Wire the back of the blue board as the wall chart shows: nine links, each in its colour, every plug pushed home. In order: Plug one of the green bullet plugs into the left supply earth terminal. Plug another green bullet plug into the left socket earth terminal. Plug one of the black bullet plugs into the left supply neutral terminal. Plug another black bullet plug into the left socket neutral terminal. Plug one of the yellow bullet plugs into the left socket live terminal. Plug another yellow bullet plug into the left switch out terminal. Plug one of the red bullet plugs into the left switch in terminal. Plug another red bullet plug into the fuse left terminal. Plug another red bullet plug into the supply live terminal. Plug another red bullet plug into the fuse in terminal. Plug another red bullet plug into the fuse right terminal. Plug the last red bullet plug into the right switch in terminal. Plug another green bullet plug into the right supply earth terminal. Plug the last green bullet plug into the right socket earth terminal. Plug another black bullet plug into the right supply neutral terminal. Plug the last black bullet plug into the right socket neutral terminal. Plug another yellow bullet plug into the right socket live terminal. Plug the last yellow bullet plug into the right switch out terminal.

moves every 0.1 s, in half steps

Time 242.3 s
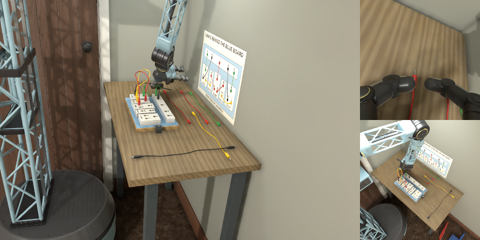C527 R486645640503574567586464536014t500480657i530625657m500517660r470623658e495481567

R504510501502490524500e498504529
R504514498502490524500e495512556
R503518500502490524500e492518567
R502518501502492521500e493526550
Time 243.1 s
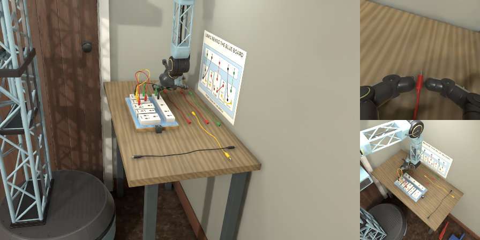C527 R487650639476570568588487545014t500480657i530625657m500517660r470623658e494487581

hold
R501502498
R503506500
R502508501
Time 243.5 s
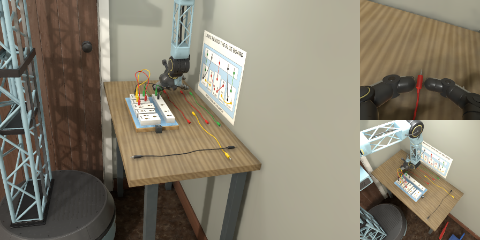C527 R487651639476570568589487545014t500480657i530625657m500517660r470623658e494487581

R503510502
R503510502
R502510501
R500510500
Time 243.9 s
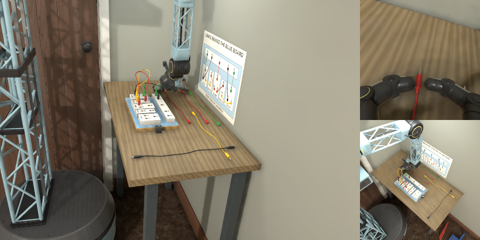C527 R487653640476570568588487545014t500480657i530625657m500517660r470623658e493490582

R500510500
R500510500
R500510500
R500508500
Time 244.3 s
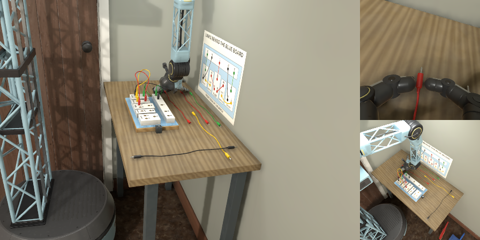C527 R487655640476569568589487545013t500481657i530625657m500517660r470623658e493492582

R501498498t500500501
Rt500499502
R502500501r500502498
hold
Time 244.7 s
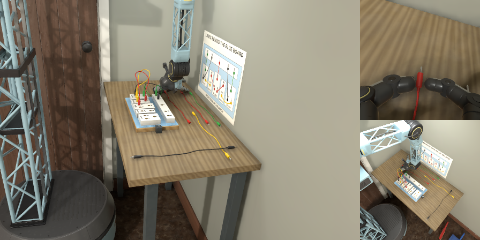C527 R487655640476570568589487545014t500481658i530625657m500517660r470623658e493491582

hold
hold
Rt500503500m500497500r500502498
Rt500505500m500495500
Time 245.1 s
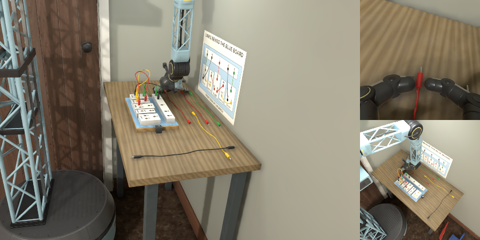C527 R487655640476570568589487545013t500481658i530625657m500517660r470623659e493491582

hold
Rt500504500m500495500
Rt500504500m500495500
Rm500498500
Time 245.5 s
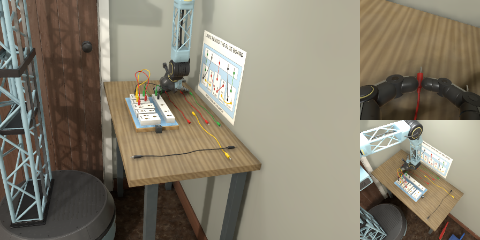C527 R487655640476570568589487545004t500485658i530625657m500512661r470622659e493491582

Rt500501498i500499501m500495497r500502498
Rt500507495i500493506m500486491r500499501
Rt500512492m500478485r500495504
Rt500513491i500492506m500477484r500492507
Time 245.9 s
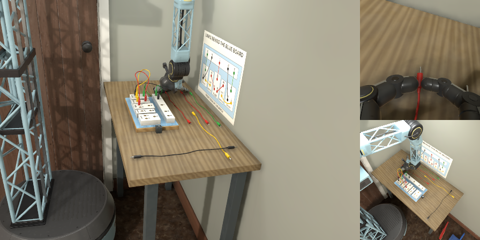C527 R487655640476570568589487545003t500485658i530619662m500512660r470621661e493491582

Rt500515491i500492506m500476484r500491507
R498500499500500500500i500492506
Ri500492505r500492506
Ri500492505m500475483r500492506
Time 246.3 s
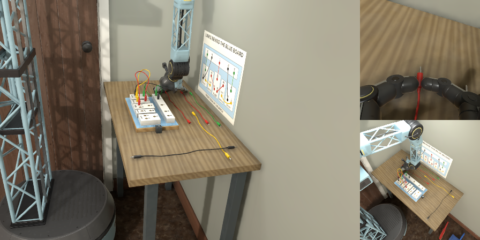C527 R487655640477570568588486545003t500486658i530609668m500512661r470617664e493491581

R500500500i500492505
R500494500i500492505r500492506
R498486499i500492505
R499478494i500493504r500494504
